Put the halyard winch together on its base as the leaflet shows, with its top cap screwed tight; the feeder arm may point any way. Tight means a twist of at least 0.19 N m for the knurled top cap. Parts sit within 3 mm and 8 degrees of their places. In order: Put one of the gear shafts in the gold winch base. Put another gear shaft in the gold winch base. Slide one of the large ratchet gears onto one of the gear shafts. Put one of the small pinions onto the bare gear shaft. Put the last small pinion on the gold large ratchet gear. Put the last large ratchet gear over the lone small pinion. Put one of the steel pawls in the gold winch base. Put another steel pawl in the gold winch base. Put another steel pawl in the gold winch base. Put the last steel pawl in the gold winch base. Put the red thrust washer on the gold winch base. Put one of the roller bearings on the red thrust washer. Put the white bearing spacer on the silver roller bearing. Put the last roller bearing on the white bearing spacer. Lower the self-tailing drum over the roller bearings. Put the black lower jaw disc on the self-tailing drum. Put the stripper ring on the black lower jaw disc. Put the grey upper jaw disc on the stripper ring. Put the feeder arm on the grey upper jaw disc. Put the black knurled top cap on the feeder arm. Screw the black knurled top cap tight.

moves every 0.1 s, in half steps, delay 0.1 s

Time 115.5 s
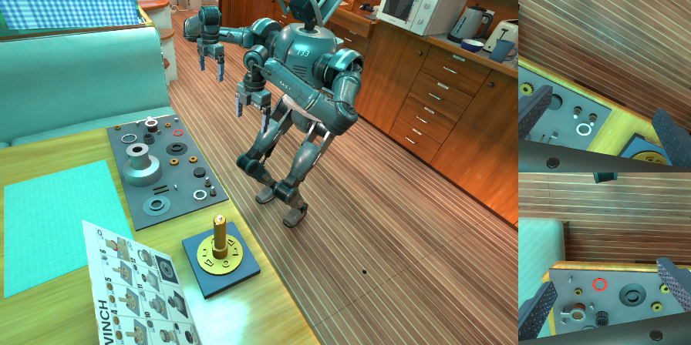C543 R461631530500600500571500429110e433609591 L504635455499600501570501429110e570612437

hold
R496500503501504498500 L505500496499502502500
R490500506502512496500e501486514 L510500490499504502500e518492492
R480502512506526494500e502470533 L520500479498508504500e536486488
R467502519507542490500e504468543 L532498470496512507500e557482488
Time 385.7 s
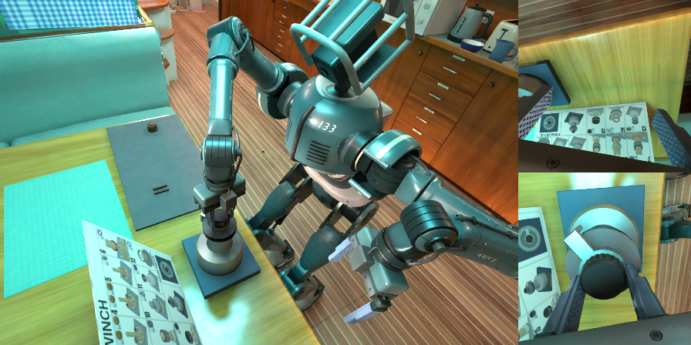C543 R489648361501600500584499555044e487561430 L552634316466594498507501400110e640610320

R496494498499582502500e568472484
R496492498499556502500e573474483
R496492498499524502500e541488491
hold
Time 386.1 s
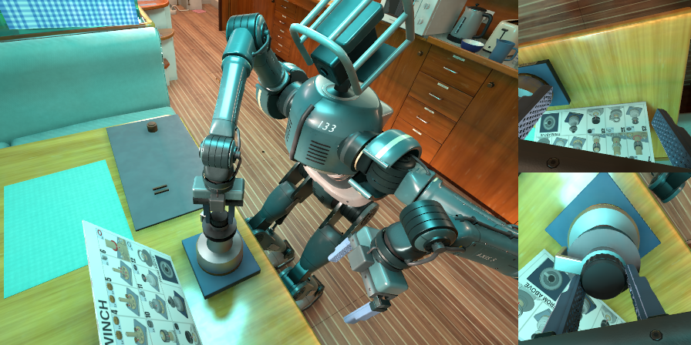C543 R489648361501600500600499499044e499556427 L552634316466594498507501400110e640610320

hold
R500500500500500500500
hold
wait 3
R500500500500500500515
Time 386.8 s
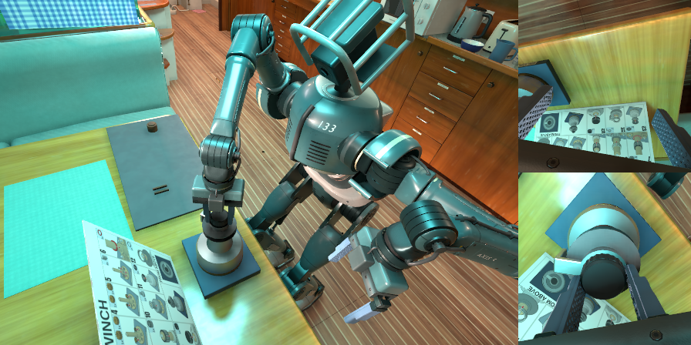C543 R489648361501600500600499496044e500556426 L552634316466594498507501400110e640610320

R500500500500500500511
hold
hold
R500498500500490500500
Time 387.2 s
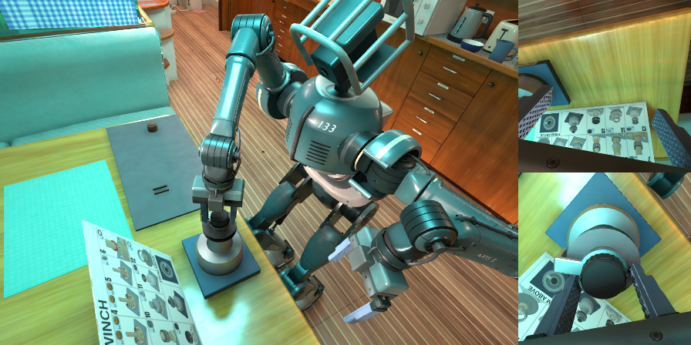C543 R489648361501600500600499496055e500556426 L552634316466594498507501400110e640610320

R500496500499476502500
R500496500499452502500e464508512
R502500501502424501500
R500502500502406501500e437526516
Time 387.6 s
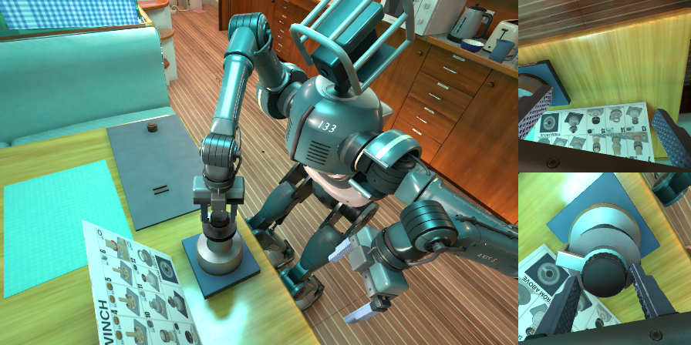C543 R489647361500600500599500515055e497557428 L552634316466594498507501400110e640610320

R502500501499398502500
R501500503499400502500
R503500504501400503500
R504500502502400501500
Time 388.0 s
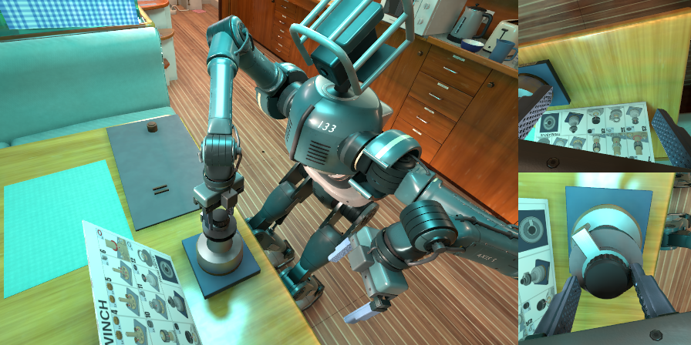C543 R489647362500600499563500578055e485561431 L552634316466594498507501400110e640610320

R501500503500398500500
R499500502500400500500
R498500504501400503500
R499502502501398503500
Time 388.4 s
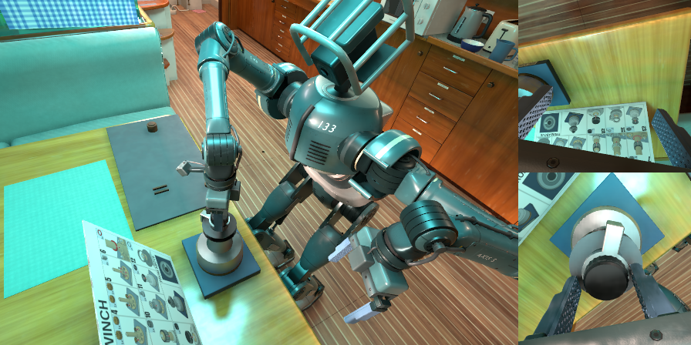C543 R489647362500600500493500600055e478567433 L552634316466594498507501400110e640610320

R501502503500400500500
R498500504500400500500
R496500503501398503500
R497500501501398503500e485520503
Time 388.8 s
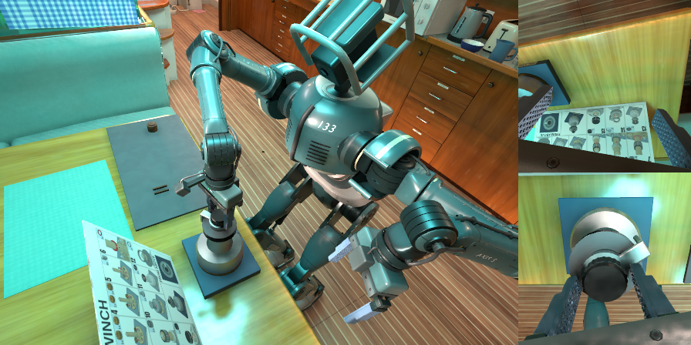C543 R489647363500600500426501567055e472572434 L552634316466594498507501400110e640610320

R497500501500400500500
R497500501500400500500
R497502501502400501500
R498500499501398503500
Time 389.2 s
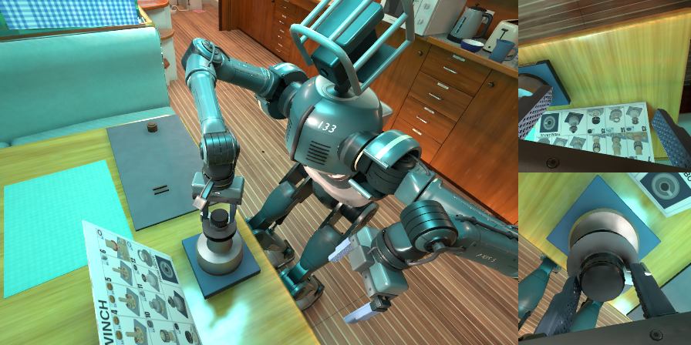C543 R488647363500600499400500498055e469577435 L552634316466594498507501400110e640610320

R498500499499398502500e490516501
R498502499500422500500
R498500499500462500500
R500500500
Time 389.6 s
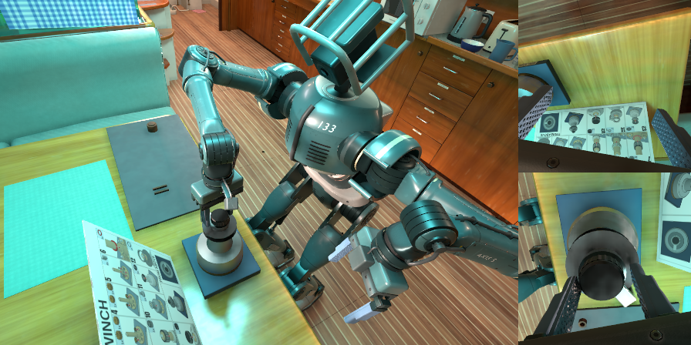C543 R488647363500600499425500434055e466581435 L552634316466594498507501400110e640610320

hold
R500500500500500500460
R500500500500500500460
R500500500500502500460
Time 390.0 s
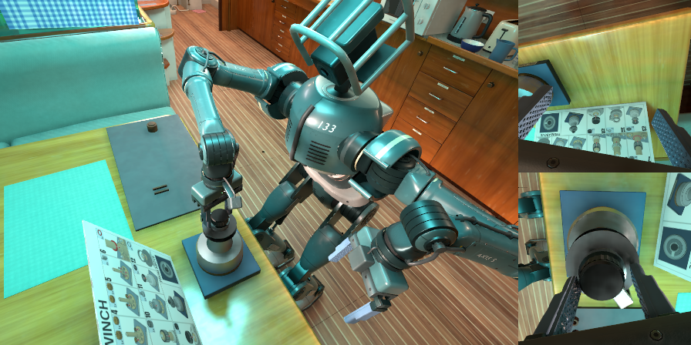C543 R488647363500600499428499430055e466582435 L552634316466594498507501400110e640610320

R497500496500502500460
R497500496500500500490
R497500496500500500490
R497500496500524500490
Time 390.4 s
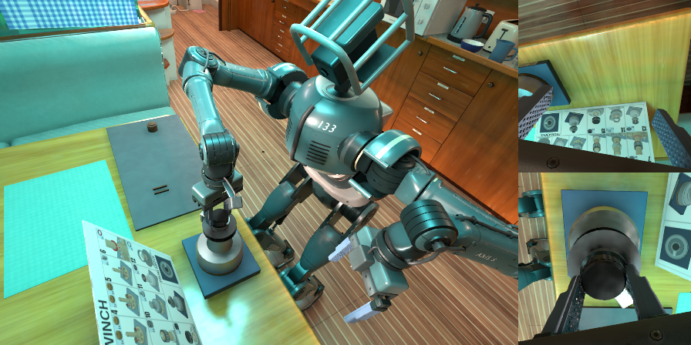C543 R488647363500600500428500430045e466582434 L552634316466594498507501400110e640610320

R499500497500566500500
R499500497498594499500
R499500497498602499500
R500500496498606499500e517472498
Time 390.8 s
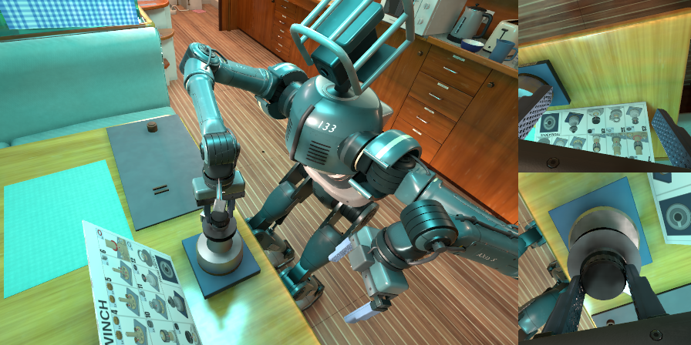C543 R489647363500600500404500473045e467580435 L552634316466594498507501400110e640610320

R500500496498606499500
R500498496498596499500
R498498495498576499500
R498498495498562499500
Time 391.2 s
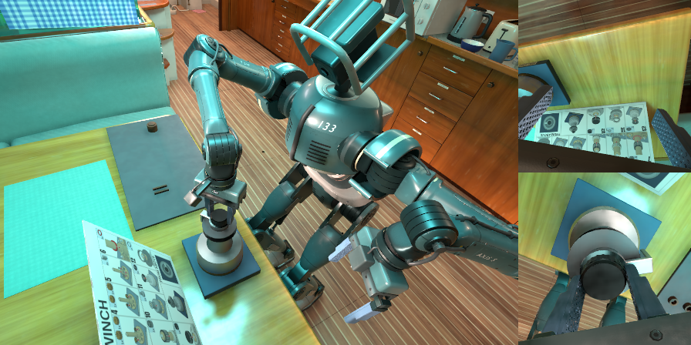C543 R489647363500600501410499543045e471574434 L552634316466594498507501400110e640610320

R498498495498558499500
R498498495496558498500
R498498495496558498500
R497498494496558498500
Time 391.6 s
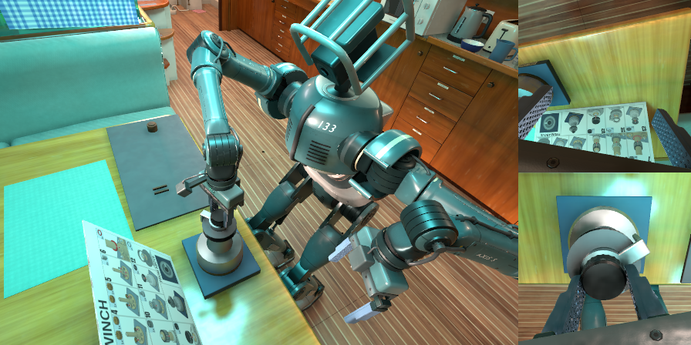C543 R490647363500600501435499576045e473572433 L552634316466594498507501400110e640610320

R497498494496558498500e516482500
R500500500500498500500
hold
hold
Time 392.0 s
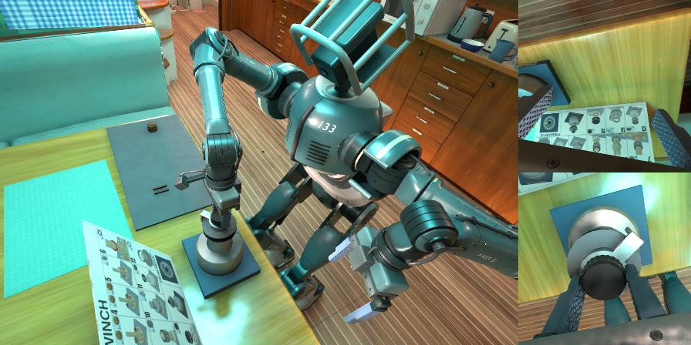C543 R490647363500600501448500586045e475570433 L552634316466594498507501400110e640610320

hold
hold
R500500500500506500500
R500500500500516500500
R500500500500522500500
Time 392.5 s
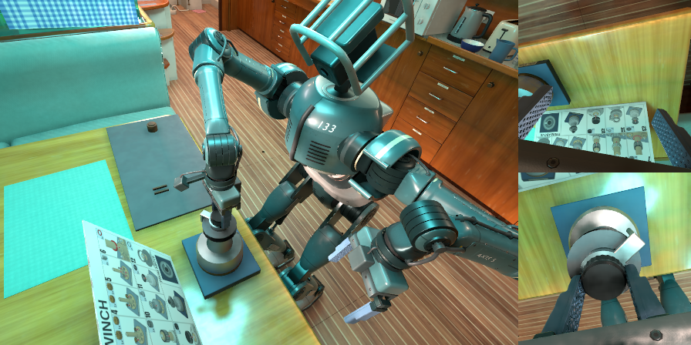C543 R490647363500600500450500586045e475570433 L552634316466594498507501400110e640610320

R500500500500522500500
R500500500500514500500
hold
hold
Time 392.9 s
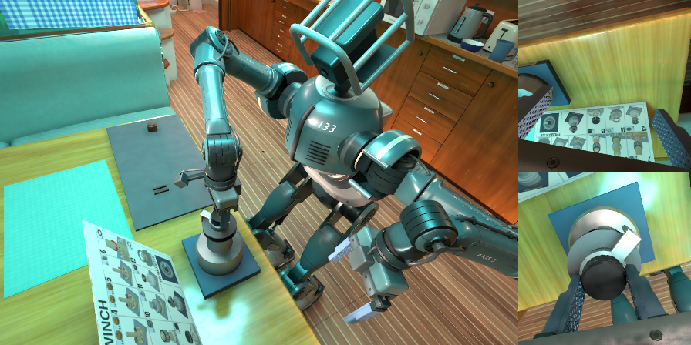C543 R490647363500600501459500591045e476569433 L552634316466594498507501400110e640610320

R500500500500504500515
R500500500500504500513
hold
hold
R500492500
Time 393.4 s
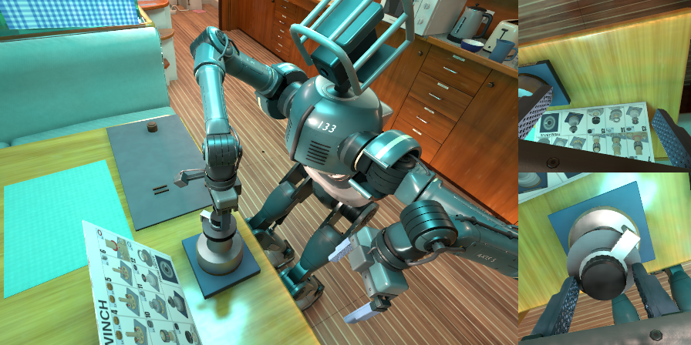C543 R490647363500600501461500592060e476569433 L552634316466594498507501400110e640610320

R500476500
R500456500
R501438498
R500424500
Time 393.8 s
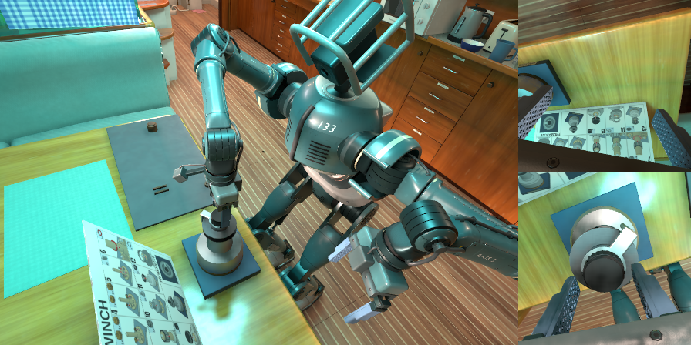C543 R490642363500600500461500592058e476567434 L552634316466594498507501400110e640610320

R502412501
R502418501
R500440500
R501466498
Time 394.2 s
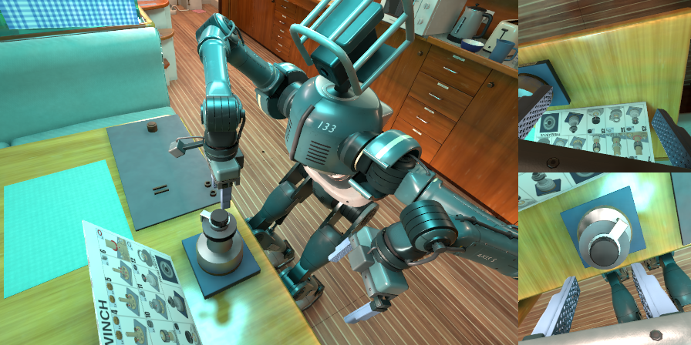C543 R490625363500600500461500592058e479562437 L552634316466594498507501400110e640610320

R500488500
hold
R500500500
hold
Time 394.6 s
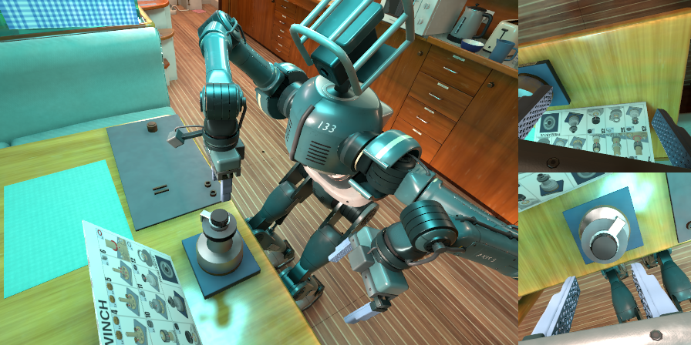C543 R490620363500600501461500592058e480561437 L552634316466594498507501400110e640610320

hold
hold
hold
hold
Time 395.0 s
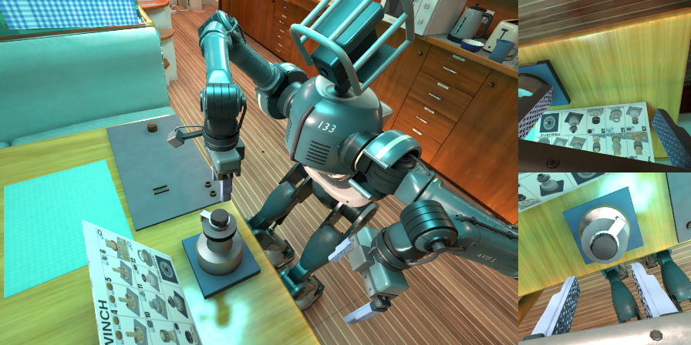C543 R490620363500600501461499592058e480561437 L552634316466594498507501400110e640610320

hold
hold
hold
hold
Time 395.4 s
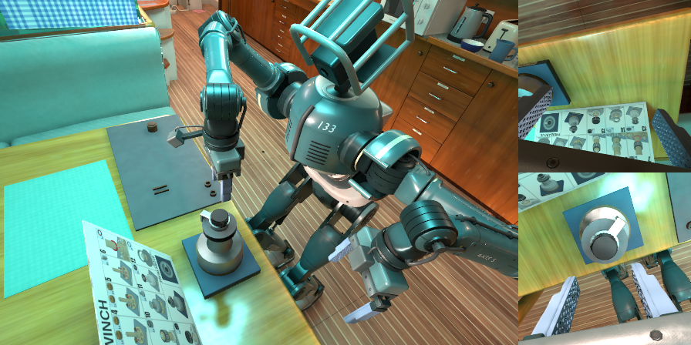C543 R490620363500600501461499592058e480561437 L552634316466594498507501400110e640610320

done
